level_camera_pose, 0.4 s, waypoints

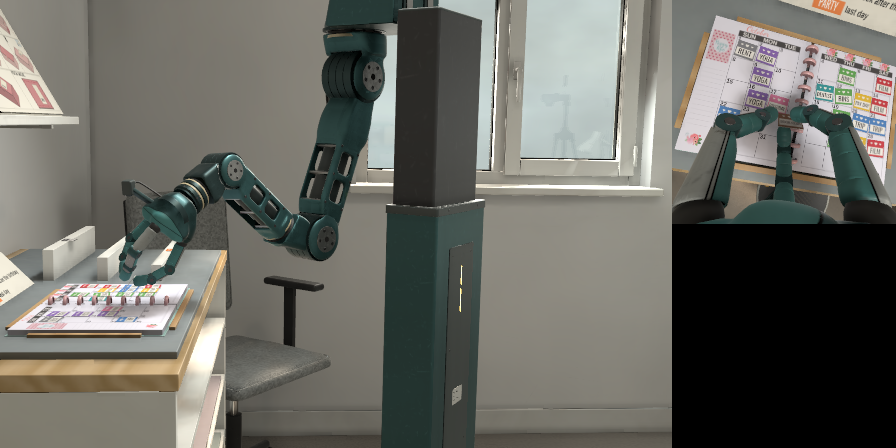R -348 261 1390, -58 81 -8, 14 19 97, 18, tips 0 -17 153, 15 9 152, -15 9 152. Base. Camera 1205, 0 12 99, 100 -2 0
R413565598442581492514519597018t500500500i500500500m500500500 B500500500

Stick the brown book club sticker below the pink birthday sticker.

R416570593442581492514520597018m500500499 B499500500
